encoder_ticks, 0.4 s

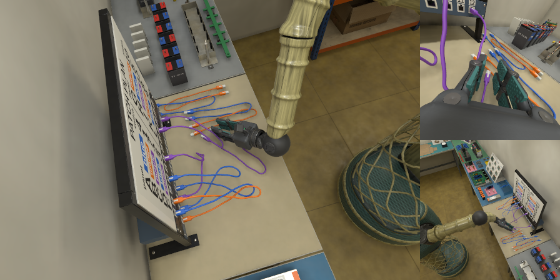R joints 118 27 20 105 47 81 149, 822 -445 879, 50 -79 -35, -84 -54 0, 25. Torso joints 621. Base. Camera 981 39 1757, -11 -46 -88, -89 43 -12
3389,2350,2270,3238,2588,2971,3741,25,621,0,0,2048

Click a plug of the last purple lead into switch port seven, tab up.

3363,2339,2268,3221,2599,2978,3756,25,620,0,0,2048
